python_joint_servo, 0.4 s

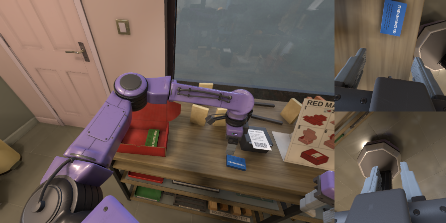R joints 121 57 75 122 -34 -111 99, 407 -190 992, 0 0 -100, 0 -100 0, 36. L joints 107 24 72 85 -45 -88 12, 548 46 919, 4 -13 -99, -94 -33 0, 80. Torso joints 679. Base. Head 36 42. Camera 117 50 1402, 60 44 -67, 59 -81 0
right.servo_j([2.117, 1.000, 1.311, 2.123, -0.586, -1.942, 1.720])
right.gripper.move(0.036)
left.servo_j([1.869, 0.411, 1.263, 1.477, -0.792, -1.534, 0.207])
left.gripper.move(0.080)
torso.move(0.679)
base.move(0.000, 0.000, 0.000)
head.move(0.629, 0.732)

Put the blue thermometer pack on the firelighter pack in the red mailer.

right.servo_j([2.120, 0.998, 1.311, 2.123, -0.581, -1.945, 1.723])
left.servo_j([1.683, 0.205, 1.223, 1.253, -0.930, -1.381, 0.145])
torso.move(0.678)
